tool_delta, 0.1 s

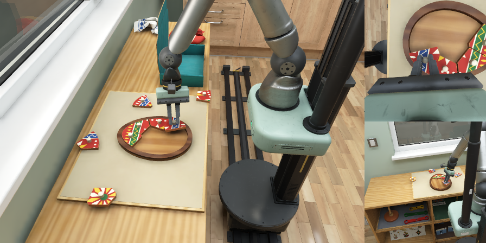R -27 673 750, 4 95 -32, -99 0 -12, 15. Base. Camera 739, 0 67 74, 100 0 0

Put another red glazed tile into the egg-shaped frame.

R500500501500500500486 B500500500
